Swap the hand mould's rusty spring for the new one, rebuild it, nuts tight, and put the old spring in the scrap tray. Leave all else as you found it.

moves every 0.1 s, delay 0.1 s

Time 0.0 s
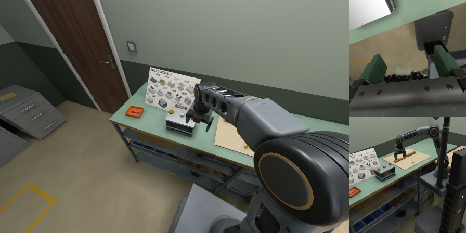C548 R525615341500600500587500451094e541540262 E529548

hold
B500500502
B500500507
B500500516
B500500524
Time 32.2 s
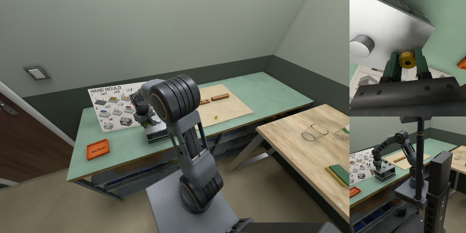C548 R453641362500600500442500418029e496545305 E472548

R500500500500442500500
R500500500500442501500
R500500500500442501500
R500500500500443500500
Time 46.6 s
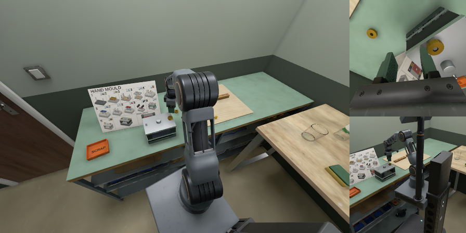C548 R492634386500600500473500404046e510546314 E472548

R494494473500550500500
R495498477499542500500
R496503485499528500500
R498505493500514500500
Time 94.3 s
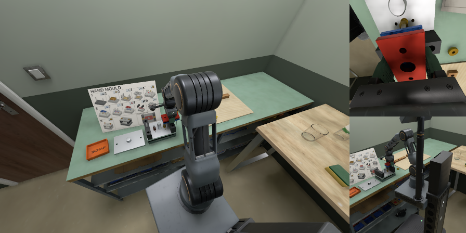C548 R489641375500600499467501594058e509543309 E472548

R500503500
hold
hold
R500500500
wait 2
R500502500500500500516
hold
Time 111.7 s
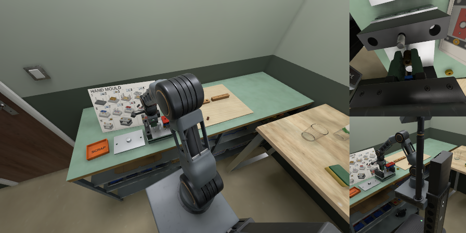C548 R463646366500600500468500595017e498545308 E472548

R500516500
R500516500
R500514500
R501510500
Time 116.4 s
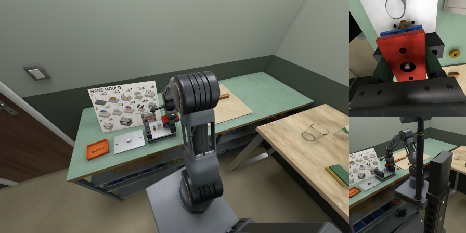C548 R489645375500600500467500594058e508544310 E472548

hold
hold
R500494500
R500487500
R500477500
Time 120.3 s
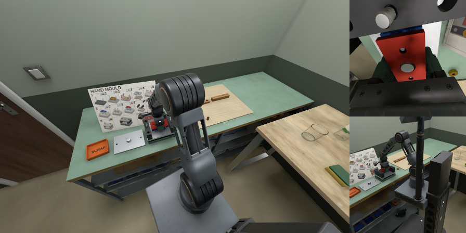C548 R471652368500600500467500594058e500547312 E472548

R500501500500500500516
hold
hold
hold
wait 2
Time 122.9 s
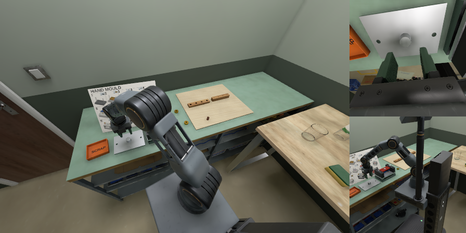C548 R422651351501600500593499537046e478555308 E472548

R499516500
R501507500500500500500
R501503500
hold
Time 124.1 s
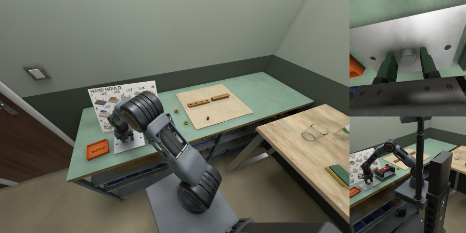C548 R421666351500600500594500533046e472561311 E472548

R500505500
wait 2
R500499500500500500473
R500500500
hold
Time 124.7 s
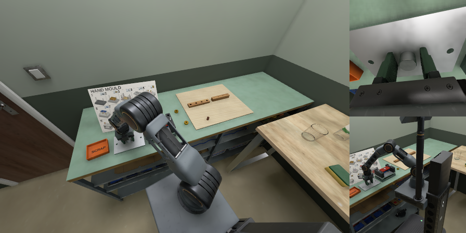C548 R421668351500600500594500533046e471563312 E472548

hold
hold
hold
hold
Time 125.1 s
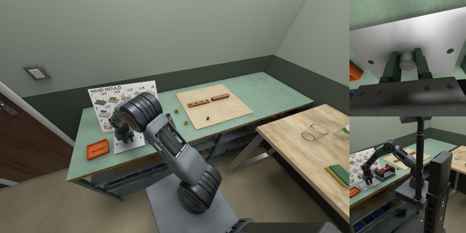C548 R421668351500600500594500533030e471563312 E472548

hold
R500494500
R500487500
R499473500
R499462500
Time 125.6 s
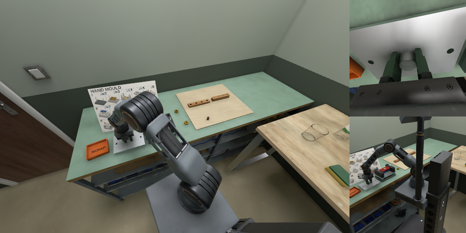C548 R421665350501600500594500533029e472562311 E472548

R500454500
R500454500
R501455501
R504457502
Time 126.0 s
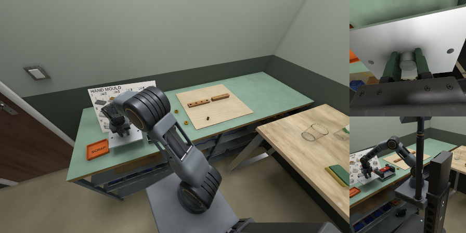C548 R421647350500600500594500533029e478554307 E472548

R511459504
R518463507
R528470511
R535477513
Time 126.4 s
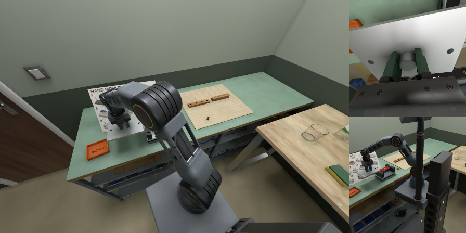C548 R427630353500600500594500533029e485548303 E472548

R540483514
R542488515
R543493516
R543496516
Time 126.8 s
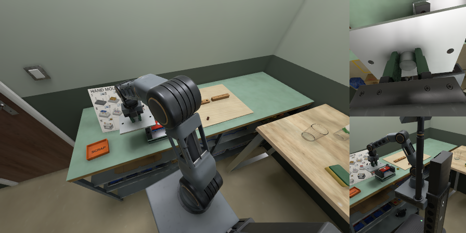C548 R445625359500600500594500533029e496543301 E472548

R543499515
R542502515500500500500
R538507514
R532512511
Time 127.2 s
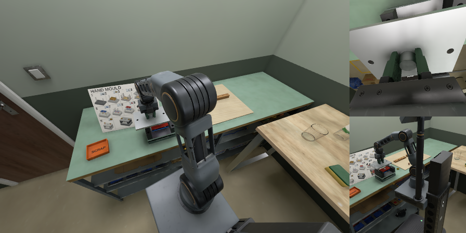C548 R463626366500600500594500533029e503541300 E472548

R520513507
R508510503
R502505500
hold
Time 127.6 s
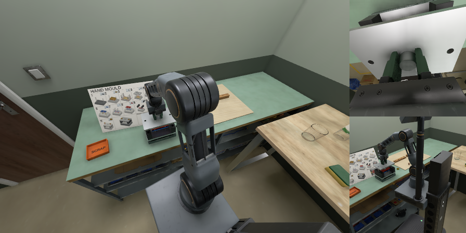C548 R471632368500600500594500533029e505541302 E472548

hold
hold
R500501500
R500505500501500500500
R500506500
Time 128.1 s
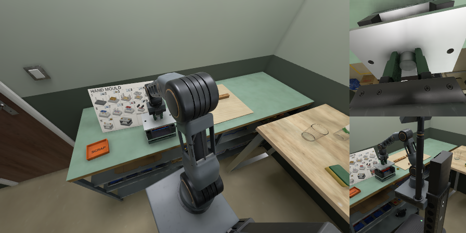C548 R471632368500600500594500533029e505541303 E472548

R500505500
R500504499
R500503499
R500501500
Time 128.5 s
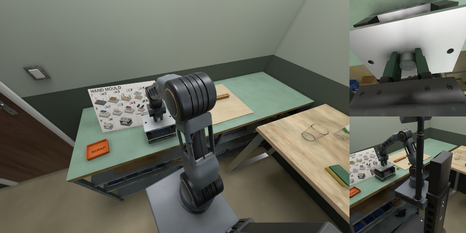C548 R471636368500600501594499533029e504542304 E472548

hold
hold
R500501499
R500505499
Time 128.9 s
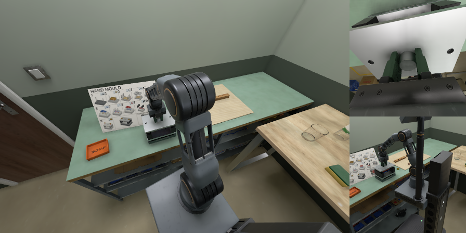C548 R471637368500600500594500533029e504542304 E472548

R500507500
R500507500
R501505500
R501503500
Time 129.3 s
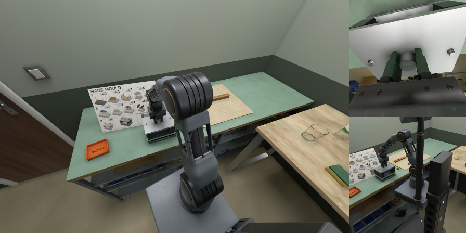C548 R471641368500600501594500533029e503543306 E472548

hold
R500499499
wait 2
R500501500500500499517
hold
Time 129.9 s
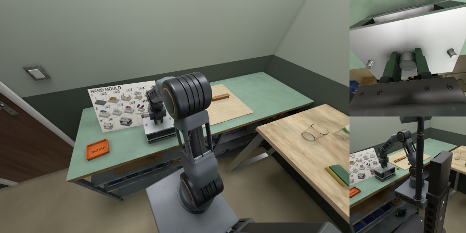C548 R471642368500600501594500533029e503543307 E472548

hold
hold
hold
hold
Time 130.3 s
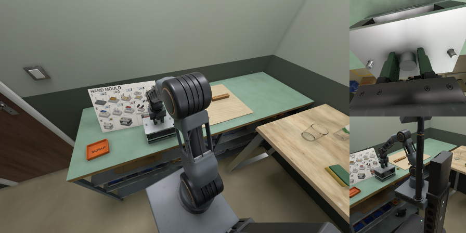C548 R471642369501600500594499533042e503544307 E472548

hold
hold
R500497500
R500492500
R500484500
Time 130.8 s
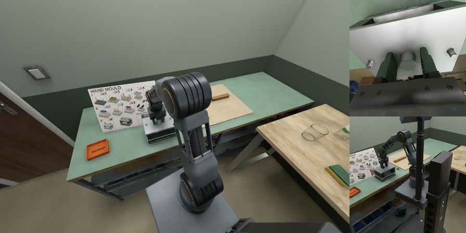C548 R471641368501600500594499533046e502544307 E472548

R500477500
R503479504
R507487511500501500500
R512496522500503501500
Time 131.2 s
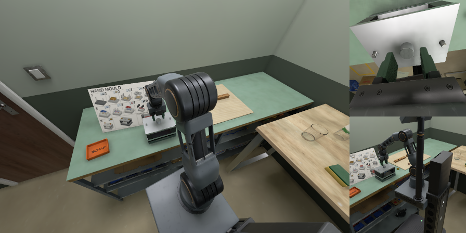C548 R472633370501600501594499533046e504542304 E472548

R518503532500504501500
R523508540500505500500
R525512544500505500500
R525515544500506500500
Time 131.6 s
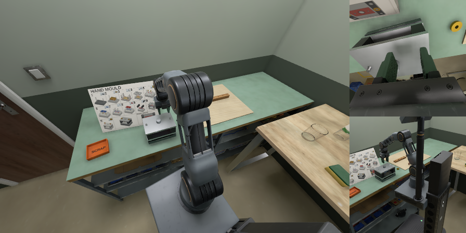C548 R480634385500600500596500527046e505545312 E472548

R525517544500506500500
R525520543500505500500
R524524542500505500500
R522527537501505500500
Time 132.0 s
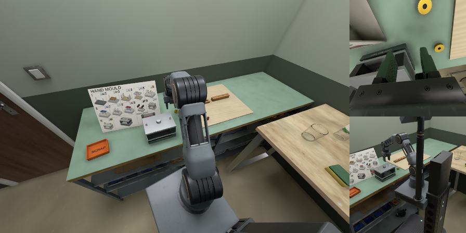C548 R491642404500600499598500519046e507556327 E472548

R518530531501504500500
R513532524
R509533517501501500500
R506529510501501500500
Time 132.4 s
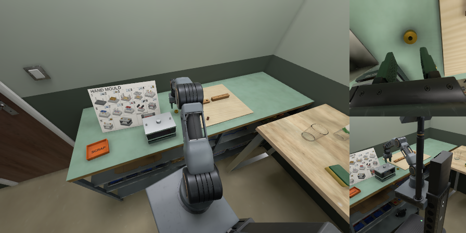C548 R499656416500600499599500514046e510569339 E472548

R502521504
R500512501
hold
hold
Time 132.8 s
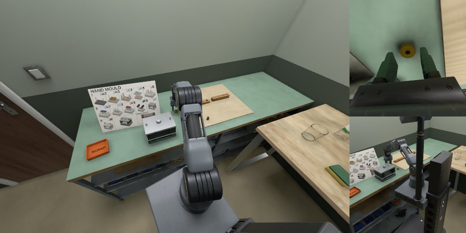C548 R500664418500600500599500513046e510576343 E472548

hold
R500503500
R500506500500501500500
R500511500
R500515500
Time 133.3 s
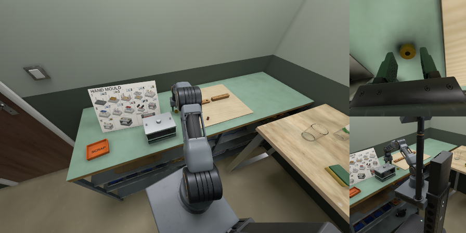C548 R500665418500600500599500512046e510576344 E472548

R500513500
R500508500
R500504500
hold
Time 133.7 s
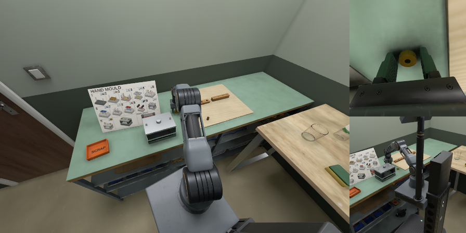C548 R500670418500600500599500512046e510579345 E472548

hold
R500500500500500500473
hold
hold
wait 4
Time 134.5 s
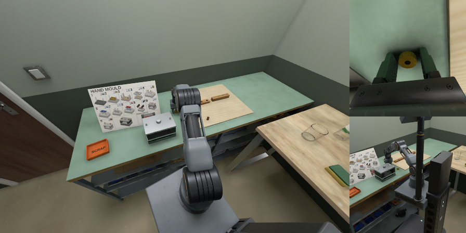C548 R500671418500600500599500512046e510579345 E472548

hold
hold
hold
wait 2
R500494500
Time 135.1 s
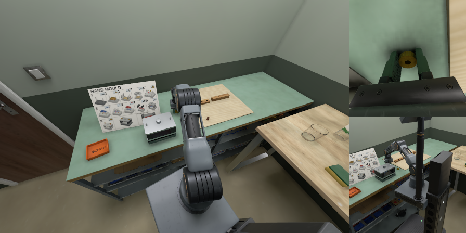C548 R500671418500600500599500512031e510579345 E472548

R500486499500499500500
R499475499500498500500
R497466497500495500500
R494461493500488500500
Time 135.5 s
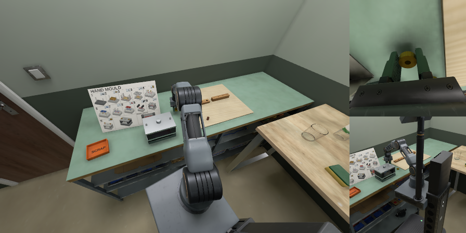C548 R500663418500600500599500515031e510576344 E472548

R490461488500480500500
R486464483500471500500
R482468479499463500500
R478472475499456500500
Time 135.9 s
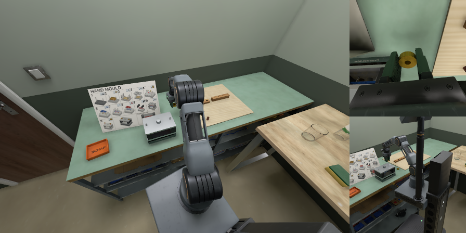C548 R495646412500600500587500549031e509565336 E472548

R476476471500450500500
R475481470500448500500
R476485470500448500500
R475488470499448501500
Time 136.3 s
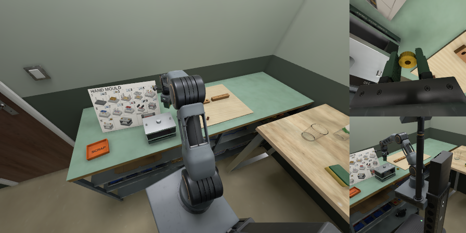C548 R484637399500600500529500596031e505555325 E472548

R475489470499448501500
R475490470500448500500
R475492470500448500500
R476493470500448500500
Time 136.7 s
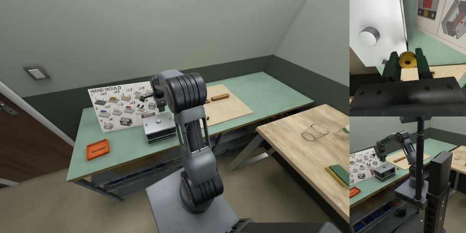C548 R473632386500600500451500587031e503548316 E472548

R476493471500448501500
R475493470499448501500
R475495470499448500500
R476497471500449500500
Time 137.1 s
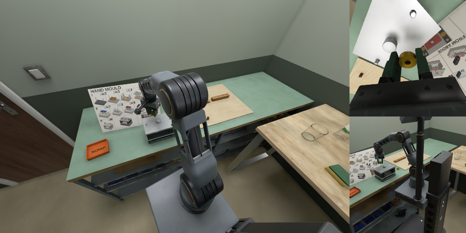C548 R461629372500600500403500525031e501544307 E472548

R478500474500454501500
R485503481500467501500
R492505490499481500500
R496503496499492500500
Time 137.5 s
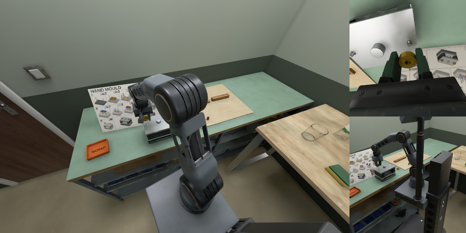C548 R454630363500600500405500469031e499542302 E472548

hold
hold
hold
R501505500
R501509500
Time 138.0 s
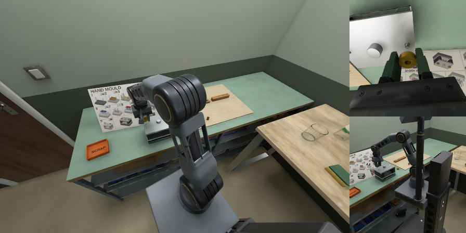C548 R453631362500600499407500463031e498543302 E472548

R500514500
R500516500
R500514500
R500510500
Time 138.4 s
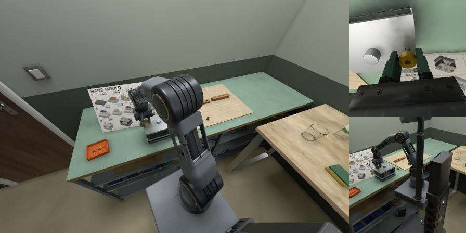C548 R453636362500600499407500463031e497544304 E472548

R501507500
R501506500
R500503500501500500500
hold
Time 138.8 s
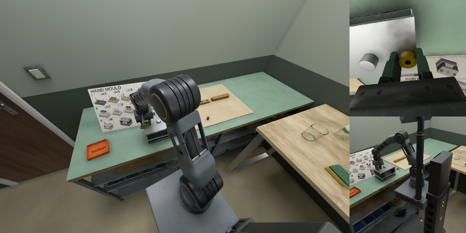C548 R453640362500600499407500463031e496545305 E472548

hold
R500502501500524500500
R500502501500549500500
R500502501500557500500
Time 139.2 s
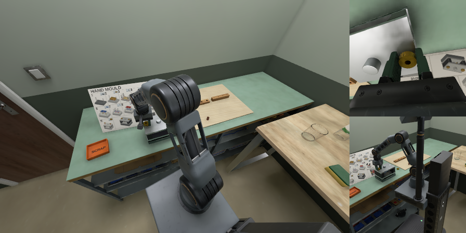C548 R453640362500600500401500487031e496545305 E472548

R500502501500558499500
R500502501500558499500
R501502501500558499500
R501502500500559499500
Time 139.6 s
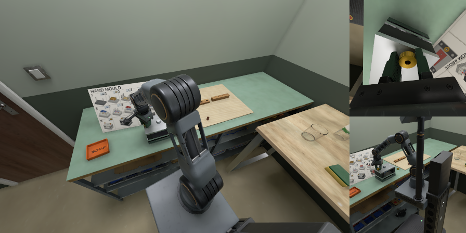C548 R453640362500600500427500568031e496545305 E472548

R501502500500558499500
R501502500499558499500
R501502500499558499500
R501502500499559499500
